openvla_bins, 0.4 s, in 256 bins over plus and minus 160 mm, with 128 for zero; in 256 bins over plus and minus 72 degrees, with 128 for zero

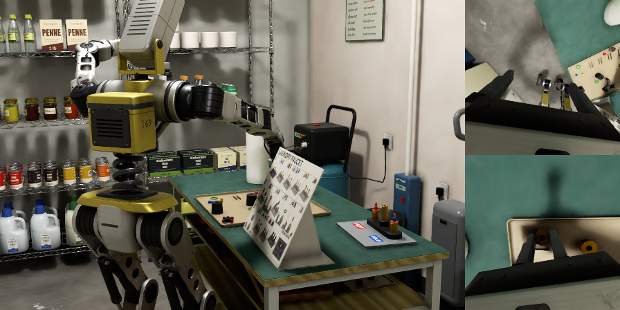R 216 129 2189, 26 91 32, 49 16 -86, 29. L -308 -252 2221, 2 98 19, 91 6 -41, 110. Base. Camera 581, -2 -98 -19

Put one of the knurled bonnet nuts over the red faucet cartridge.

145 102 92 128 119 126 0 128 128 128 128 128 128 255 128 128 128
